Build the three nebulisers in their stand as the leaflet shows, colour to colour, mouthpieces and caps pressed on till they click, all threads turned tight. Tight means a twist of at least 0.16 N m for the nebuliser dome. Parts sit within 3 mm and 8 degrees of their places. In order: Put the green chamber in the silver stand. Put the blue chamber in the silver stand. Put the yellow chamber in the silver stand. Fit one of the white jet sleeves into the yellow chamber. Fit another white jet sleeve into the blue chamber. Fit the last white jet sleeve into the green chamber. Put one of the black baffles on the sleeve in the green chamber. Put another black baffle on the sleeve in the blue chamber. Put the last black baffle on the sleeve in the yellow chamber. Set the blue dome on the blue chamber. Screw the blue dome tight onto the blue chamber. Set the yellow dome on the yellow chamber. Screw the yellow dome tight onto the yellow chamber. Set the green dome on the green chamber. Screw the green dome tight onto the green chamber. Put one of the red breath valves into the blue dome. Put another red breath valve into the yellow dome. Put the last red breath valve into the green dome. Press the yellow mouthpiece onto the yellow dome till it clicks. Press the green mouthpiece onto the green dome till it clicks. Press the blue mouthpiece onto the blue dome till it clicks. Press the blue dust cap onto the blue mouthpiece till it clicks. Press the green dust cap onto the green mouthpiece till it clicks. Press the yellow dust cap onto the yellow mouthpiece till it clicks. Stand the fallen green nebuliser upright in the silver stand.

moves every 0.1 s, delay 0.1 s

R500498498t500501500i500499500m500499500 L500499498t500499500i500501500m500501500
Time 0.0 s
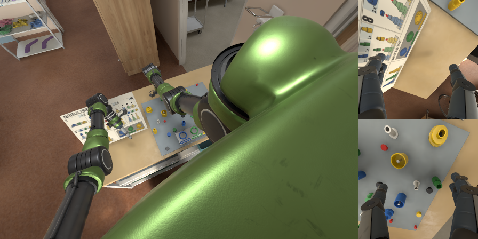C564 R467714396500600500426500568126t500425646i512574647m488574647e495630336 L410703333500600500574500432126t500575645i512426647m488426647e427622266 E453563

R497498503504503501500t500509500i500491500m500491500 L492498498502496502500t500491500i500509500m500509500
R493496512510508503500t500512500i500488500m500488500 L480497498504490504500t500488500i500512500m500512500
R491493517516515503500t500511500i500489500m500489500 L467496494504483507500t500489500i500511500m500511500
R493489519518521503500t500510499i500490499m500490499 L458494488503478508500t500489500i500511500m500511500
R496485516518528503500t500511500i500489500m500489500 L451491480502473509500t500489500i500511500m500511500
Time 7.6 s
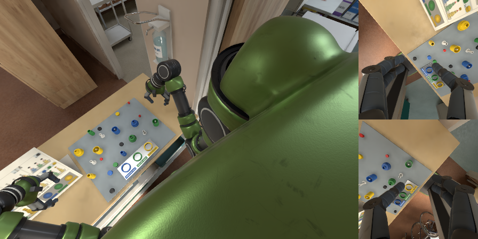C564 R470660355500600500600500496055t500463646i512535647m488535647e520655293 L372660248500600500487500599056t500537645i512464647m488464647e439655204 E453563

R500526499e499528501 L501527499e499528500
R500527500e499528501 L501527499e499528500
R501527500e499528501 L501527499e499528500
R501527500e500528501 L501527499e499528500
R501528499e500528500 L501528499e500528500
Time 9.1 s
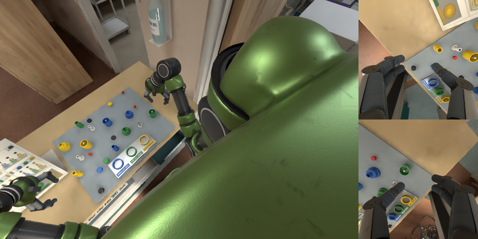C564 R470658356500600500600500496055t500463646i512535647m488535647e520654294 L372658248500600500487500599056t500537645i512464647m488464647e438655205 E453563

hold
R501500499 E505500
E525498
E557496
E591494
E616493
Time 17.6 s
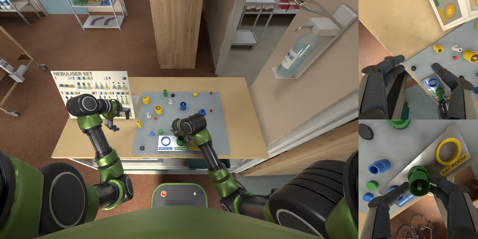C561 R500684324502600497581496442034t500475644i512526646m488526646e553657244 L424659334500600500564500577056t500537645i512464647m488464647e437656256 E500560

R500507499
R500507499
R501508499
R501508499
R501506499
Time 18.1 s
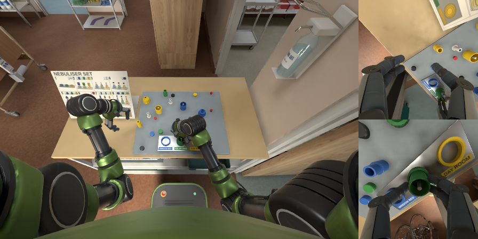C561 R500688324502600497581496442034t500475644i512526646m488526646e553657243 L424659334500600500564500577056t500537645i512464647m488464647e437656256 E500560

hold
hold
R500499499
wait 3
R501500499
Rt500506499i500494499m500494499
Rt500501500i500499500m500499500
Rt500499500i500501500m500501500
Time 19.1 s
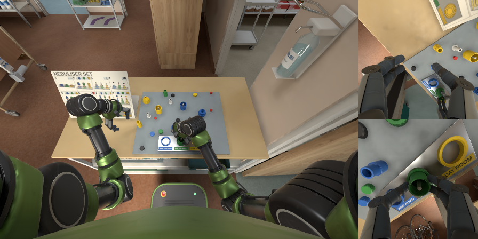C561 R500689324502600497581496442036t500474645i512527647m488527647e553657243 L424659334500600500564500577056t500537645i512464647m488464647e437656257 E500560

Rt500498500i500503500m500503500
Rt500497500i500504500m500504500
Rt500497500
hold
Rt500497500
R500496499t500495500i500504500m500503500
R500488499m500503500
R500479505500499500500t500496501m500503500
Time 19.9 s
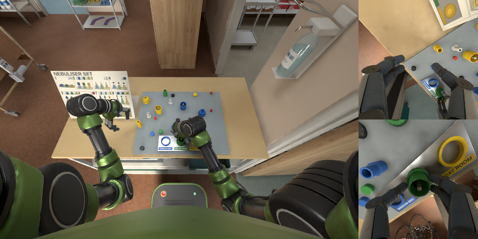C561 R500689324502600497581496442045t500469645i512531647m488531647e553657243 L424659334500600500564500577056t500537645i512464647m488464647e437656256 E500560

R501470516
R502469532500498500500t500497500i500503500m500503500
R503475548500497500500t500498500i500502500
R504484560500496500500
R504492566501496500500
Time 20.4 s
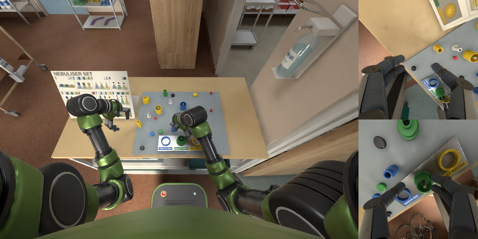C561 R500679332502600497582496443054t500464645i512535646m488535646e549656252 L424659335500600500564500577056t500537645i512464647m488464647e437656257 E500560

R505497569501496500500
R505499569501495500500
R505500570501495500500
R505501569502495500500
R504503566502495500500
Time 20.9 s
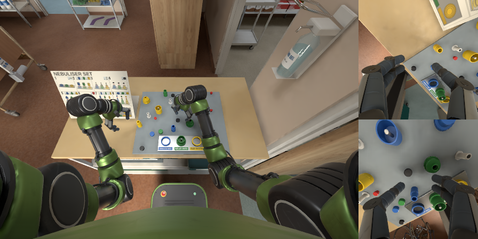C561 R502678359503600497586496449055t500463645i512535646m488535646e542650275 L424659334500600500564500577056t500537645i512464647m488464647e438656256 E500560

R504505559502496500500
R503507548501496501500
R503509533501496501500
R502508519
R502506509
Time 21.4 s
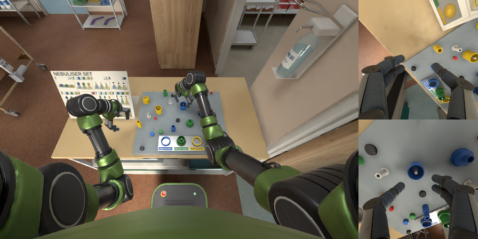C561 R503680381503600498589497454055t500463645i512535646m488535646e539641293 L424659334500600500564500577056t500537645i512464647m488464647e438656256 E500560

hold
hold
hold
hold
hold
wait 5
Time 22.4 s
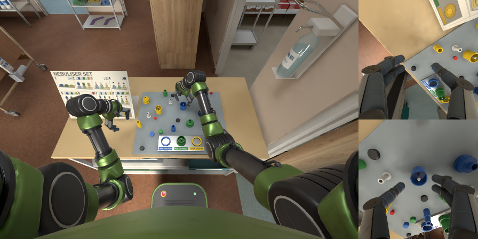C561 R503682384502600499589497455055t500463645i512535646m488535646e539640294 L424659334500600500564500577056t500537645i512464647m488464647e438656256 E500560

R502504499t500501500i500499500m500499500
R502510499t500505500i500497500m500496500
R502518499t500503500m500497500
R502522499t500503500
R502521499t500507498i500494499m500494499
R501516500t500501500i500499500m500499500
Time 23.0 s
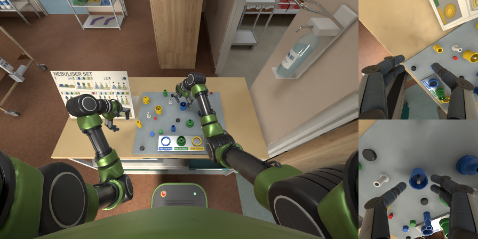C561 R503687384502600499589497455050t500466645i512533646m488533647e540641294 L424659334500600500564500577056t500537645i512464647m488464647e438656256 E500560

Rt500506499i500496499m500496499
R500504499t500500501i500498501m500498501
Rt500503500i500497500m500497500
Rt500502501i500498501
Rt500504500i500495500m500495500
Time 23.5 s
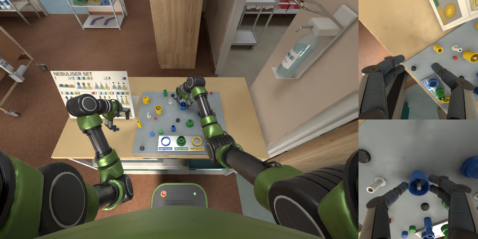C561 R504691384502600499589497455041t500471645i512529646m488529646e540641293 L424659334500600500564500577056t500537645i512464647m488464647e438656256 E500560

Rt500504500
Rt500499500i500499500m500496500
Rt500503499i500498499m500499499
Rt500509498i500494499m500495499
Rt500513497i500491498m500493498
Rt500509498i500493499m500494499
Rt500509498i500492498
Rt500508498m500493499
hold
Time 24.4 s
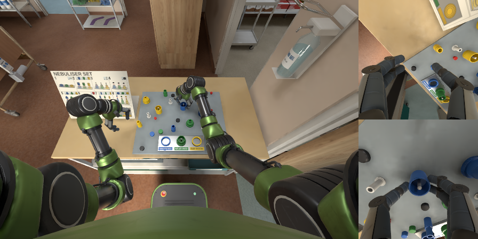C561 R504691384502600499589497455035t500475645i512527647m488526647e540641293 L424659334500600500564500577056t500537645i512464647m488464647e438656256 E500560

hold
R501491499
R500481498
R498466494
R495454488
R491448476
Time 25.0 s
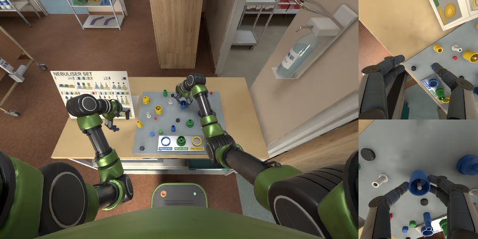C561 R503685383502600499589498455035t500475645i512527647m488526647e540641293 L424659334500600500564500577056t500537645i512464647m488464647e438656256 E500560

R486449465500500499500
R482457454t500510498i500491498m500492498
R478466446t500511497i500490498m500491498
R476477440t500512496i500489497m500490497
R474485437
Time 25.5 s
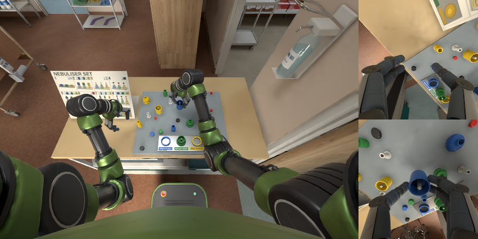C561 R497667368503600500589497455034t500475645i512527647m488526647e538644287 L424659334500600500564500577056t500537645i512464647m488464647e438656256 E500560

R474493435499500500500
R474498435
R474504435
R474509436t500510498i500491498m500492498
R475518439t500508498i500492498m500494498
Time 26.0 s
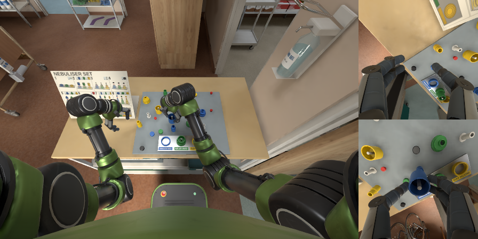C561 R486666343503600499589497455034t500475645i512527647m488525646e537651272 L424659334500600500564500577056t500537645i512464647m488464647e438656256 E500560

R478527445499500500500
R483535456
R488538469
R494534481
R497526490500500500500
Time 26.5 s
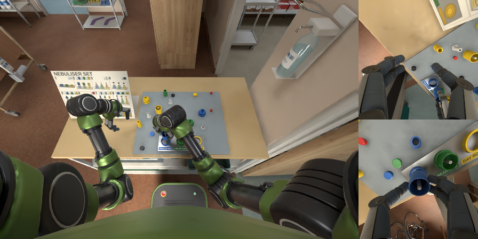C561 R478677325504600498589496455035t500474645i512527647m488525646e542655258 L424659334500600500564500577056t500537645i512464647m488464647e438656256 E500560

R499515495
R500508498
hold
hold
hold
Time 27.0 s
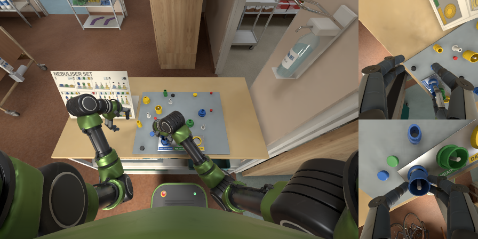C561 R478683323504600498589496455035t500474645i512527647m488525646e544656254 L424659334500600500564500577056t500537645i512464647m488464647e438656256 E500560

hold
L501499499
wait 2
R501500499
R500503499
R500505499
R500507499
R500507499
R500507499
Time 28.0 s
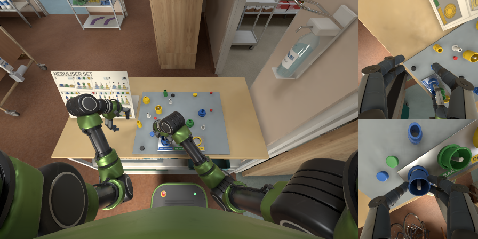C561 R477685323504600498589496455035t500474645i512527647m488525646e544656254 L424659334500600500564500577056t500537645i512464647m488464647e438656256 E500560

R501507499
R501507499
R501507499
R501507499
R501507499
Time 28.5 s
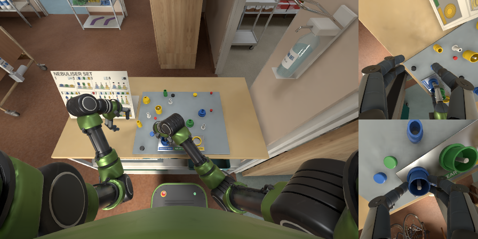C561 R477688323504600498589496455035t500474645i512527647m488525646e545656253 L424659334500600500564500577056t500537645i512464647m488464647e438656256 E500560

hold
hold
Rt500509498i500491498m500492498
Rt500511497i500490498m500491498
Rt500512496i500489497m500490497
Rt500512497
R501499499
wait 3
